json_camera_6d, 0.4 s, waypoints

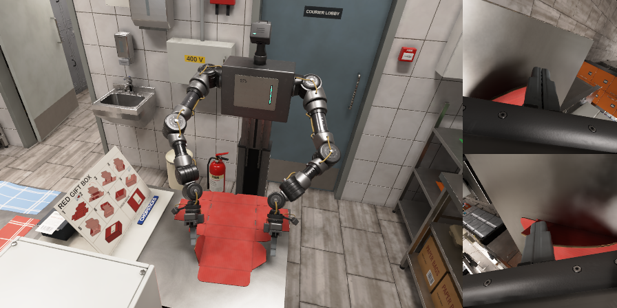R -155 365 1216, 5 99 -15, 12 15 98, 0. L 167 398 1187, -10 98 -14, -6 -15 -99, 0. Base. Camera 1930, 4 -82 -57
{"right": {"position": [-0.155, 0.365, 1.216], "rotation": [-0.992, 0.068, 0.110, 0.118, 0.146, 0.982], "gripper": 0.000}, "left": {"position": [0.167, 0.398, 1.187], "rotation": [0.994, 0.089, -0.070, -0.056, -0.149, -0.987], "gripper": 0.000}, "base": [0.000, 0.000, 0.000]}

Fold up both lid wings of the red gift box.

{"right": {"position": [-0.155, 0.365, 1.216], "rotation": [-0.992, 0.066, 0.110, 0.118, 0.147, 0.982], "gripper": 0.000}, "left": {"position": [0.165, 0.406, 1.196], "rotation": [0.993, 0.094, -0.077, -0.061, -0.160, -0.985], "gripper": 0.005}, "base": [0.000, 0.000, 0.000]}
